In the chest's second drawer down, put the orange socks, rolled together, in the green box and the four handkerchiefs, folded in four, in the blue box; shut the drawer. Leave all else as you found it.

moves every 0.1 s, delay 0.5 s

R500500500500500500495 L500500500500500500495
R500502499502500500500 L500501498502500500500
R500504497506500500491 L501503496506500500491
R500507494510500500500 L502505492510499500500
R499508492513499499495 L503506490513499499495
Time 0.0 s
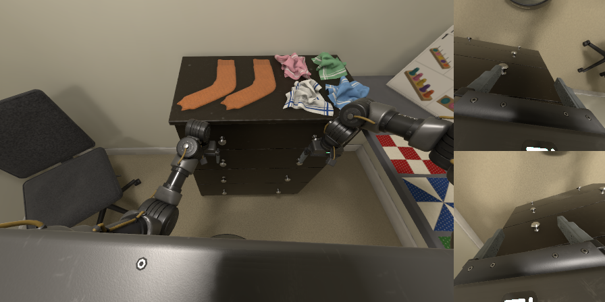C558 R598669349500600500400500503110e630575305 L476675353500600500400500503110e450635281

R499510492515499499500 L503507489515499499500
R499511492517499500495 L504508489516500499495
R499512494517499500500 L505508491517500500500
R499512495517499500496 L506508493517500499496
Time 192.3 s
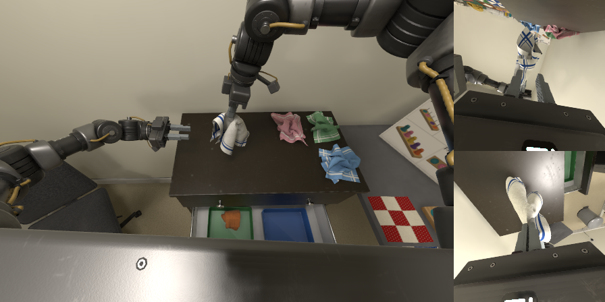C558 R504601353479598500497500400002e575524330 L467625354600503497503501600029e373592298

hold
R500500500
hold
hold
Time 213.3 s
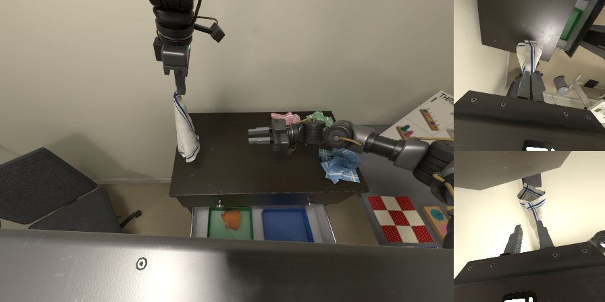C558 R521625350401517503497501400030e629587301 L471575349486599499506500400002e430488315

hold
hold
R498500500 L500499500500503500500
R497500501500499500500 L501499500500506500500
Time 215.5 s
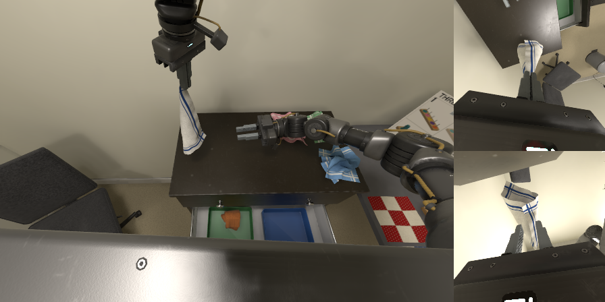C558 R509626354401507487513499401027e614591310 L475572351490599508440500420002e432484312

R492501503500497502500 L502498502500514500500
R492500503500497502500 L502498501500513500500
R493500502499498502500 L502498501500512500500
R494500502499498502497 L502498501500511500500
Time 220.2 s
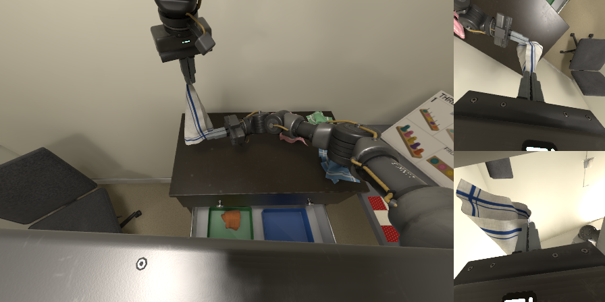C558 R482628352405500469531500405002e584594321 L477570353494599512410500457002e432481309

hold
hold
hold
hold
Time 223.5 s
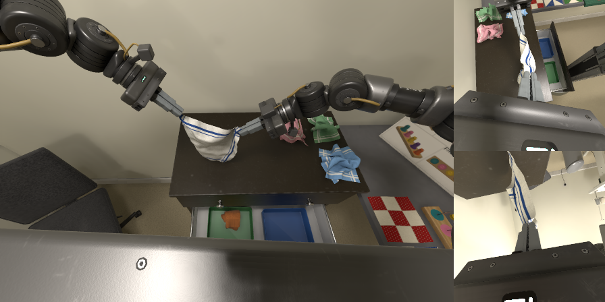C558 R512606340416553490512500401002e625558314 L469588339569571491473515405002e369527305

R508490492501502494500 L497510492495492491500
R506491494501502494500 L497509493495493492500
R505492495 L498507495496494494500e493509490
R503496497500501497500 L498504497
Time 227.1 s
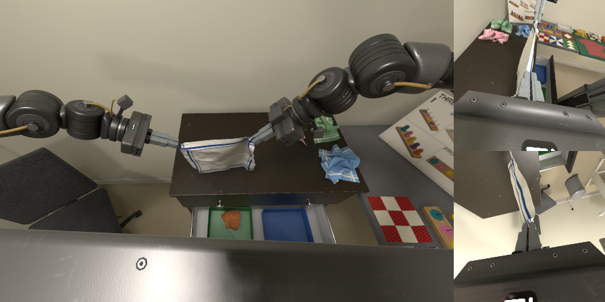C557 R521605328439579498503500400002e624542315 L466606326588547503503500400002e355549290

R500523523501501499500e492512507 L499524523501500500500
R500523522502501499500e492515506 L499524522
R500522523503500499500e491512506 L499522522501499501500e513509516
R500522523503500499500 L499521523502499501500
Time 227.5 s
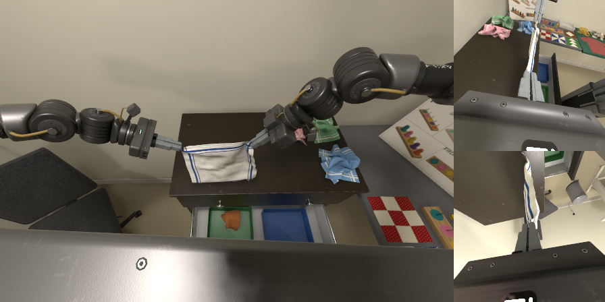C558 R521614334441580498503500400002e621547317 L465615332588547502503499400002e358553295

R500521524 L499521525503500501500
R500522524502501499500 L499522524503500501500
R500520525503501499500 L499521525503499502500
R500520525503500499500 L499520525503499502500
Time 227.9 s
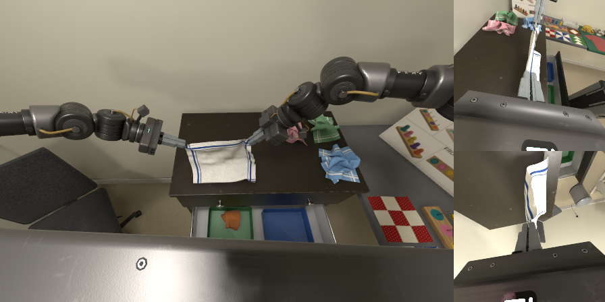C558 R521623344442581500503502400002e617551320 L465624342588547503503500400002e363557301

R500519525503500499500 L499520525
R500519524 L500519524503500501500
R500518524502501499500 L500519524503500501500
R500518524503501499500 L499517525503499501500
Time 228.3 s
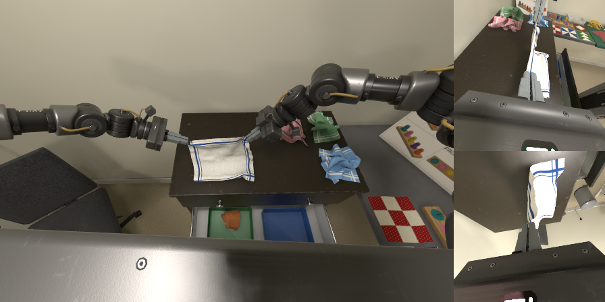C558 R520631352442582502503505400002e613556322 L465632351588548505503504400002e368561307

R500517526 L499517526502499501500
R499518526503500500500 L499517527502499502500
R500518528503500500500 L499519527502500502500
R500517528503500500500e480507506 L499518528503500501500
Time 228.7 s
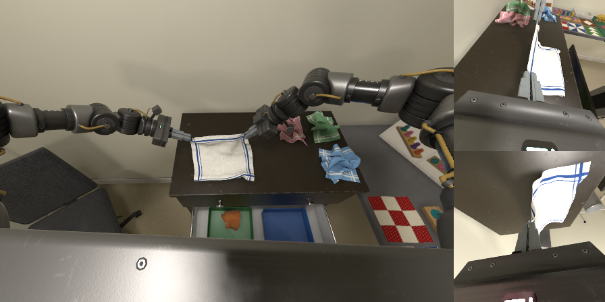C558 R520639362443582504503507400002e607560324 L464640361587549506503508400002e374566312

R500517528503501500500 L499518528503499501500
R500516527 L499517528503499501500
R500516526502501500500 L499516526
R500514526503500500500 L499515525502500501500
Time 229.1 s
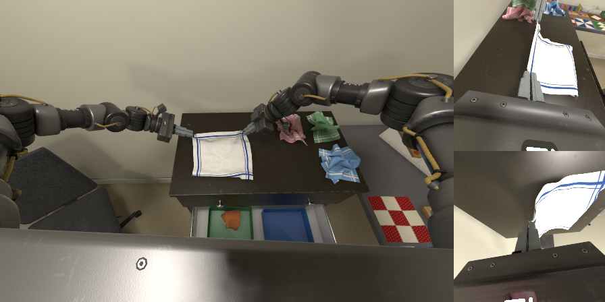C558 R520647374444582508503511401002e600565327 L464648373586551508503511401002e382571317

R500514523 L499514523502499502500
R500512521502500500500 L500512522503499502500
R500510518 L500510518
R500508514502500499500 L499508514
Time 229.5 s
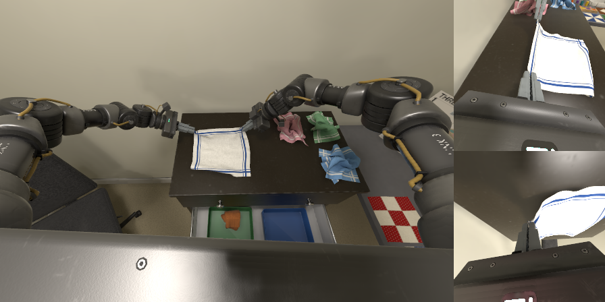C558 R520653384443582510503514401002e591568329 L464654382586551510503514401002e392577321

R500505508 L499505507
L500502502501500500500
hold
hold
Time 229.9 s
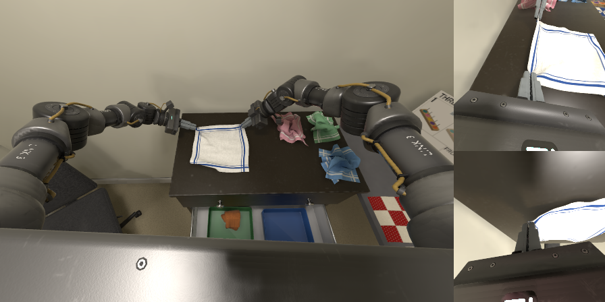C558 R520658392443581511503516401002e580572330 L463659391585552511503516401002e402583324

hold
hold
R500494494499500501500 L499494495499500500500
R500487488498501501500 L500487489498500500500
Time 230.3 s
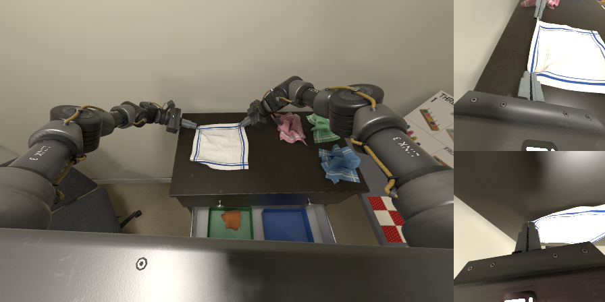C558 R519659395444582512503517402002e577574330 L463660393585552512503517402002e406586325

R501480481497501500500 L500480482497500500500
R501476477496500500500 L501477477496500499500
R501473475495499500500 L500473474495500499500
R501471473495500500500 L499471473495500499500
R500470471494500500500e526478495 L499470472494501499500
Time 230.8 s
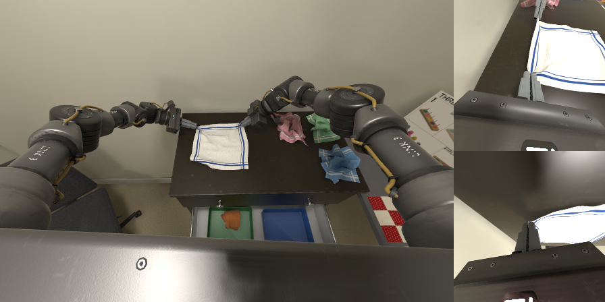C558 R519657392443582512503516401002e581572330 L463658391585552511503516401002e402583324

R501469470494500500500e523478497 L500469470494501499500
R501469469494499500500e521479495 L501468469494501499500
R501470469494500500500e521483493 L501469469494501499500
R501470470494500501500e519483495 L500470470494500498500
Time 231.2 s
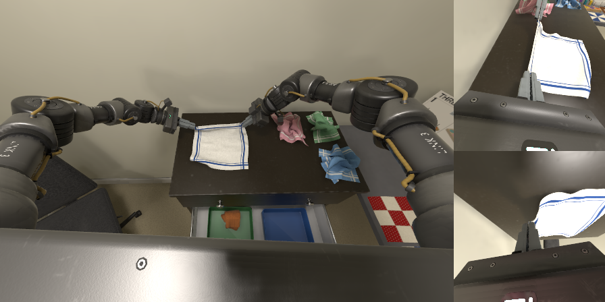C558 R520649385444582508502511401002e591565329 L464650383585552509504511401002e389573322

R501470471494500501500 L500470471495500499500
R501468471494500502500 L500467471495500499500
R500466470494500502500 L501466471495501499500
R501464470494500502500 L501464470494500499500e482478484
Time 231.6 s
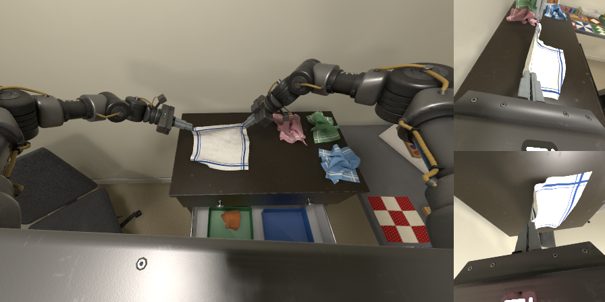C558 R520637373444583502502504400002e601557327 L464638371586551505503503400002e379563317

R501463469494499502500 L501463470494500499500
R500464468494499502500 L501464469494500499500
R500466468494500502500 L501467468494501499500
R500471467494500502500 L501471467494501499500
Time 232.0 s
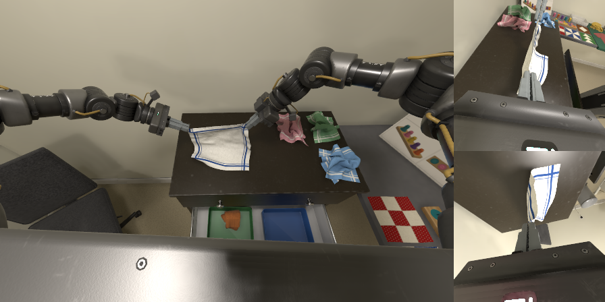C558 R521622360442582495502495400002e608551324 L464623358587550501504495400002e370556310

R501475466494500502500e513489490 L501475466494500499500
R501482465493500502500 L501482465494500498500
R500488464493500502500 L501488463493500498500
R500495460492500501500 L500495460492500499500
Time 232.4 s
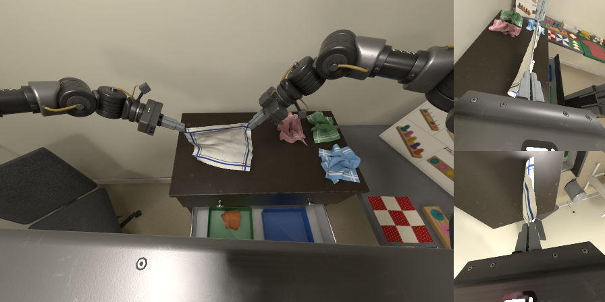C558 R521608347441580489502488401002e615545321 L465609346587549497504488401002e364549303

R501499456491500500500 L500499455491500500500e489499482
R501501451490499500500 L501502451491501500500
R501503448489499500500 L502502448490501500500
R501504449490500500500 L501504449490500500500
